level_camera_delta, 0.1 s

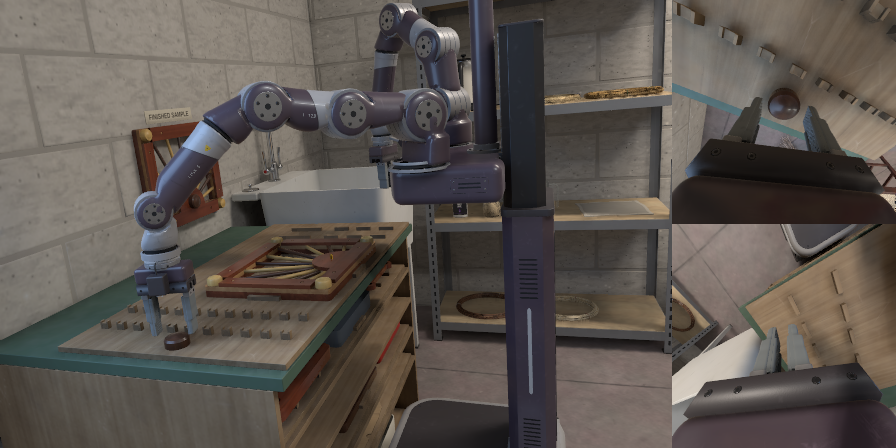R 132 279 1703, 0 100 -1, -61 0 -80, 14. L -344 385 951, 0 100 0, 100 0 -7, 59. Base. Camera 435, -2 22 97, 99 10 0

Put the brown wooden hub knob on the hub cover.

R500500500 L500518499 B500500500
